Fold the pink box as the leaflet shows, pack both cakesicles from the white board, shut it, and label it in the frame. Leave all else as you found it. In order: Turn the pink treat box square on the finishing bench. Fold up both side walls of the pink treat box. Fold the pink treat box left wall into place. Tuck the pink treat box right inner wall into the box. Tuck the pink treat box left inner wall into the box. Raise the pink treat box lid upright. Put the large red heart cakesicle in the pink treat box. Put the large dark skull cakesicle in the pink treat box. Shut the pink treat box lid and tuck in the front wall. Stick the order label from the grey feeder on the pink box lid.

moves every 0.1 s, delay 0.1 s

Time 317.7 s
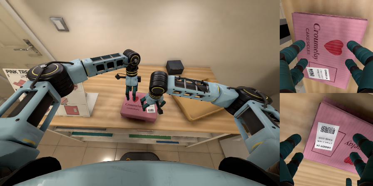C553 R516620320500598519406507465073t519457631i519546631m481546631r481454631e591571295 L487621341497597475510525596084t518550632i519450632m481450632r481550631e430556306 E500554

R499498491514476494500t500512500i500488500m500488500r500512500 L501503510501502500500i500498499m500498499
R499498491514476493500t500512500i500488500m500488500r500512500 L501504510501502500500i500500499
R499498492514477493500t500512500i500488500m500488500r500512500 L501504511502502499500
R500497492514477492500t500512500i500488500m500488500r500512500 L501504511502502499500
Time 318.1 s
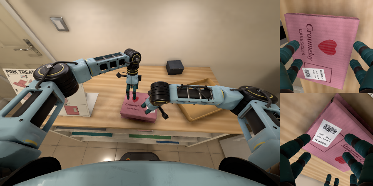C553 R516620318499594533419519445048t519470631i519534631m481534631r481467631e593569295 L488622344497597475512525596088t518552631i519448631m481448631r481552631e434557306 E500554

R500498492514478491500t500511500i500488500m500488500r500512500 L501503511502502500500t500499500
R500498492514478489500t500505500i500488500m500488500r500512500 L501503510501502500500
R500498492514479488500t500504500i500495500m500495500r500505500 L501503510501502500500
R500499492515479488500i500495500m500495500r500504500 L502503508501502500500
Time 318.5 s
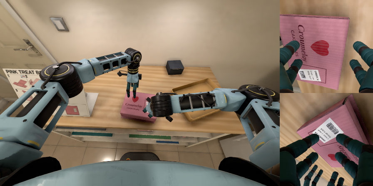C553 R516619316498588548438537431023t519481631i519520631m481520631r481480631e593567295 L488624349497597477514524596087t518551631i519448631m481448631r481552631e438557307 E500554

R499500493515480487500t500505498i500494498m500494498r500506498 L503503504
R499502494515481486500t500501500i500499500m500499500r500501500 L504503499502501500500
R499504495514481485500t500499500i500499500m500499500r500501500 L505504496
R500505497514482484500r500499501 L505504495
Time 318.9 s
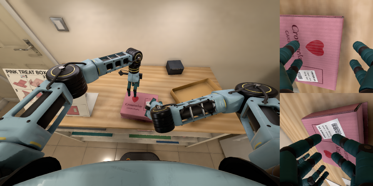C553 R516619314498578563463558427016t519485631i519517631m481517631r481484631e590566297 L489625350496597478516522596087t518551631i519448631m481448631r481552631e440558307 E500554

R500506498514482483500e486493509 L505504496501500499500m500501500
R500506498514484483500 L505504496
R500506498513485484500 L505504496501500500500
R499506498510489488500 L505504496501500500500
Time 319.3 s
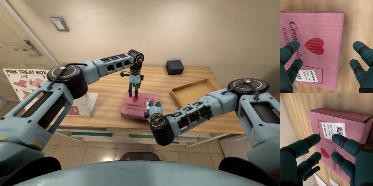C553 R516621314498565576494575435017t519483631i519517631m481517631r481483631e585565300 L492627349497598479516521596087t518551631i519448631m481448631r481552631e441558306 E500554

R499506498506494492500 L506503495502500500500
R499506498 L506503495
R500506499 L505504495
R500506499500500500500 L504504496
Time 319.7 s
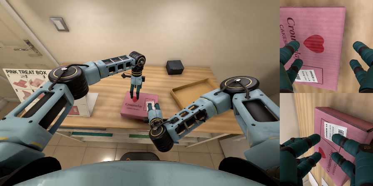C553 R516623314498561579503579439017t519483631i519517631m481517631r481483631e582565301 L493628348497598481516520597087t518551631i519448631m481449631r481552631e441559306 E500554

R500505499 L504505497
R500505499 L503505497
R500505499 L503505497
R500505499 L503505497
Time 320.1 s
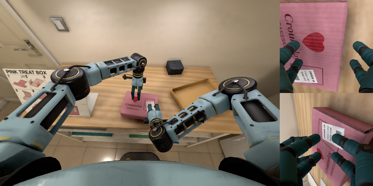C553 R516625314498561579502579439017t519483631i519517631m481517631r481483631e582566301 L495630347497598480516520597087t518551631i519448631m481449631r481552631e442560306 E500554

R499505499 L503505497
R499505499 L503505497
R499505499 L502505497
R500505499 L502505497
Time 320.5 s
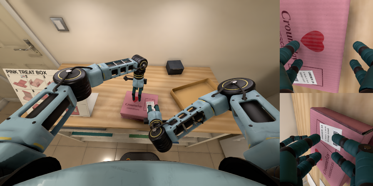C553 R516627314498561579502579439017t519483631i519517631m481517631r481483631e582567301 L496632347497598480516520597087t518551631i519448631m481449631r481552631e444561306 E500554

R500505499 L502505497
R500505499 L503505497
R500505498 L503505497
L502504497
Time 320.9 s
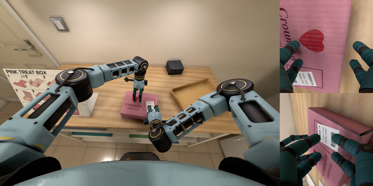C553 R516629314498561579502579439017t519483631i519517631m481517631r481483631e582568301 L497634346497598480516520597087t518551631i519448631m481449631r481552631e445562306 E500554

R499502499
hold
hold
hold
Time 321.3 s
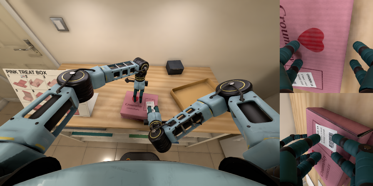C553 R516630314498561579502579439017t519483631i519517631m481517631r481483631e582568301 L498635346497598481516520597087t518551631i519448631m481449631r481552631e445562306 E500554

L499500497
R500500498 L499501495
L499502494
L499502494
L499503495499500500500
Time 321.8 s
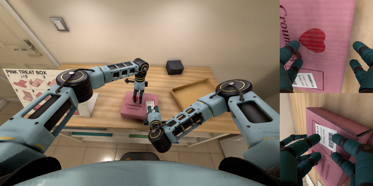C553 R516630314498561579502579439017t519483631i519517631m481517631r481483631e582568301 L498635345497598481516520597087t518551631i519448631m481449631r481552631e444563306 E500554

R500500499 L499504496
R500501499 L499505497
R500502499 L499506498
R499503499 L499506499
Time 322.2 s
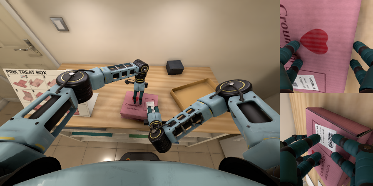C553 R516630314498561579502579439017t519483631i519517631m481517631r481483631e582569301 L497637344497598480516521596087t518551631i519448631m481449631r481552631e444564305 E500554

R499503499 L499506499
R499503499 L499506498500500500500
R499503499 Li500501501
Lm500501501
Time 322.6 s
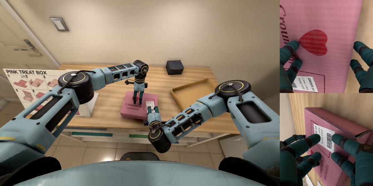C553 R516631314498561579502579439017t519483631i519517631m481517631r481483631e581569301 L497638344497597478516522596088t518551631i519448630m481448630r481552631e445564305 E500554

Li500502501
Lm500501501
Ri500502501m500502501
Lm500501501
hold
R500500500m500503501 Li500502501
R500500501i500503501
R500500502 Lm500501501
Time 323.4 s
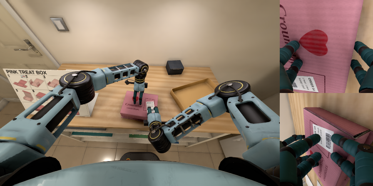C553 R516632314498561579502579439016t519483631i519516631m481516631r481483631e581569301 L497638344497597477516523596087t518551631i519448631m481448631r481552631e446564305 E500554

hold
R499501503m500503501 Lm500501501
R499501503
R499500504i500503501m500504501 Lt501500500i500502501
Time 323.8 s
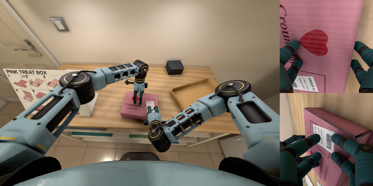C553 R516632315498562579502579438016t519483631i519516631m481516631r481483631e582569301 L497638344497597477516523596087t518551631i519448631m481449631r481552631e446564305 E500554

Ri500504501
R500500504
R500501503m500504501
R500501503
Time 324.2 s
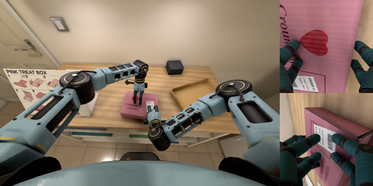C553 R516631316498562579502579438017t519483631i519516631m481516631r481483631e582569301 L497638344497597477516523596087t519552631i519448631m481449631r481552631e446564306 E500554

Rm500504501
Ri500504501 Lt499500500
hold
Rm500505501
hold
R499501501 Lm500501500
Ri500505501
R499501502 L499506499
R499501503 L499507499
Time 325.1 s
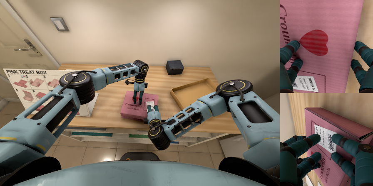C553 R516631316498562579502579438017t519483631i519516631m481517631r481483631e582568301 L497638344496597477516523596087t518552631i519449631m481449631r481552631e446564306 E500554

R499502503 L499508499
R499502503
R500502503
R500502504m500505502
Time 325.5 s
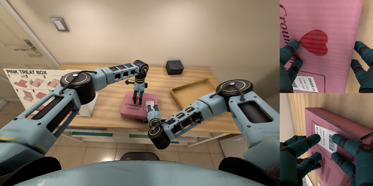C553 R516632317498562579502579438017t519483631i519516631m481516631r481483631e582568301 L497638345496597477516524596087t518552631i519448631m481448631r481552631e446564306 E500554

hold
Lm500501501
Ri500505502
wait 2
R500500501
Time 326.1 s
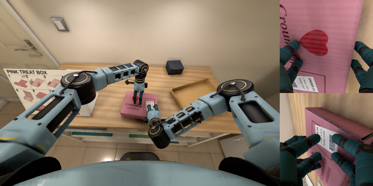C553 R516631318497562579502579438017t519483631i519517631m481516631r481483631e582568301 L497638345496597477516524596087t518552631i519448631m481448631r481552631e446564306 E500554

R500498498500500500500
R500496497497500500500m500505502
R500495496492500499500
R500496496486500499500
R499497497482500499500i500499500m500501500
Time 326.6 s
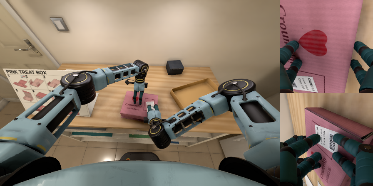C553 R516630316498566575503575434021t519483631i519520632m481520632r481483631e584566300 L497638344496597476516524596088t518552631i519447631m481447631r481552631e446564305 E500554

R499500498484500500500i500497499m500497499 Li500504501
R498502499489500500500i500496499m500496499 Lm500502501
R499504500494500500500
R499504500m500498499 Lm500503501
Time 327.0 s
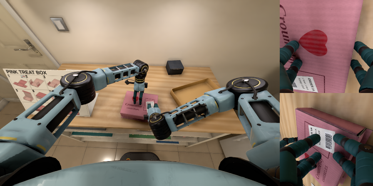C553 R516631316498578563503563422019t519483631i519518632m481518632r481483631e587564300 L497638344496597476516524596088t518552631i519448631m481448631r481552631e446564305 E500554

R499503501 Li500504501
R499502502
R499501504 Li500504501
R499501504 Li500504501
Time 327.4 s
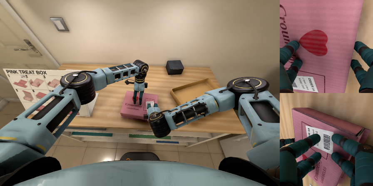C553 R516632316498579562503562421017t519483631i519516631m481516631r481483631e587564300 L497638344496597476516524596088t518552631i519448631m481448631r481552631e446564305 E500554

R499501504i500501500
R499501504 Lm500503501
Ri500502500
R500501504m500502501
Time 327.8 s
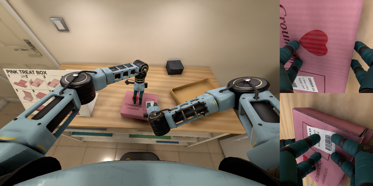C553 R516632317498579562503562421017t519483631i519516631m481516631r481483631e587564300 L497638344496597476516524596087t518552631i519448631m481448631r481552631e446564306 E500554

R500501504 Li500504501
R500501505
Lt501500500i500504501
hold
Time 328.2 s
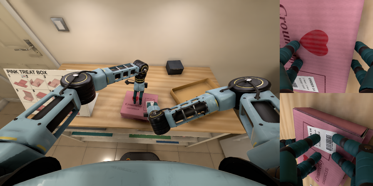C553 R516632318498579561503561421018t519483631i519517631m481517631r481483631e588563301 L497638345496597477516524596087t518552631i519449631m481449631r481552631e446564306 E500554

Lr500499500
Ri500500501
Lt500499501
Rm500499501
R500502505
Lm500502501
R499501506i500499500
hold
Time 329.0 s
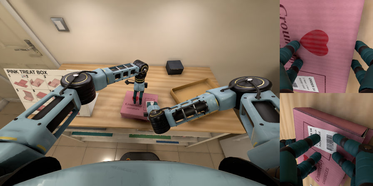C553 R516632319498579561503561421019t519483631i519518631m481518631r481483631e588563301 L497638345497597477516524596087t519552632i519449631m481449631r481552631e446565306 E500554

Rm500498500 Lr500498501
Ri500498500m500497500 Lt499498500i500503502
Ri500497500 Lm500501501
Rm500496500 Lr500498500
Ri500496500 Li500503501
R500501505i500496499
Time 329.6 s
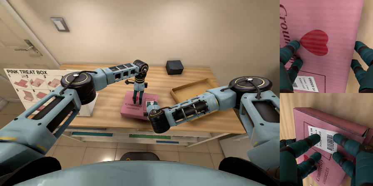C553 R516631319498580561503561421019t519483631i519519632m481519632r481483631e587563301 L497638345496597477516524596087t518551631i519449631m481449631r481551631e447564306 E500554

Rm500495499 Lt500499499
R500500505i500495499
Rm500494499
hold
Ri500493498m500493498
R499501505m500492498 Lt500499501
hold
R499500505i500492498m500492498 Lt501499501
R500499505i500492497m500491497
R500498505
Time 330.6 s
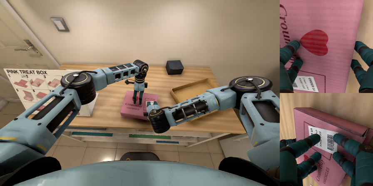C553 R516631319498580561503561421020t519483631i519519632m481519632r481483631e587563301 L497638345496597477516524596087t519551631i519449631m481449631r481552631e446564306 E500554

Ri500491497m500490497
Ri500499500m500498500 Lr500499500
Ri500504501m500504501 Lt499500500i500504501
Lr500501500
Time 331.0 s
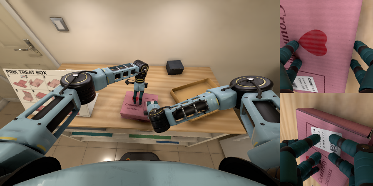C553 R516631319498579562503562421014t519483631i519513630m481513630r481483631e588563300 L497638344496597476516524596087t519551631i519447631m481447631r481551631e446564305 E500554

Ri500503501m500504501 Lt500501500i500505501
R499500498i500502501
R499499495
R499498491 Lm500503501
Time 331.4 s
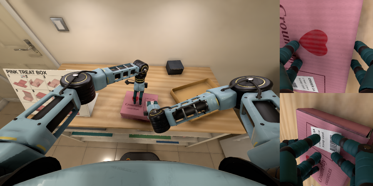C553 R516631319498579562503562421017t519483631i519517631m481516631r481483631e588563300 L497638344496597476516524596088t519552631i519448631m481448631r481552631e446564305 E500554

R499499489
R499502490 Li500505501
R499504494
R499504498
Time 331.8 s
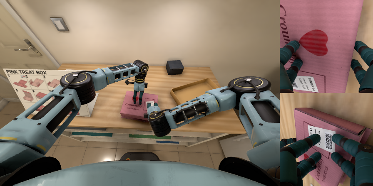C553 R516631316498579562503562421018t519483631i519517631m481516631r481483631e587564300 L497638344496597476516524596088t519552631i519448631m481448631r481552631e446564305 E500554

R500503501
R500502503
R500501503 L500507498i500505501
R499500503
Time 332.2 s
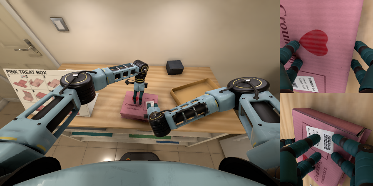C553 R516632317498579562503562421017t519483631i519516631m481516631r481483631e587564300 L497638344496597476516524596088t519552631i519448631m481448631r481552631e446564305 E500554

R499500503 Lm500503501
R499500504 Li500505501
hold
hold
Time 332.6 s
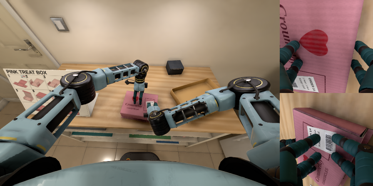C553 R516632318498579562503562421017t519483631i519517631m481517631r481483631e587564300 L497638344496597476516524596087t519552631i519448631m481449631r481552631e446564305 E500554

Li500505501
Lr500499500
hold
Lt499499499
hold
R500500501
R500499501 Lt500499500
Lr500498500
hold
Lt500499501
Ri500499499 Lm500502501
Rm500498499 Lt501499501
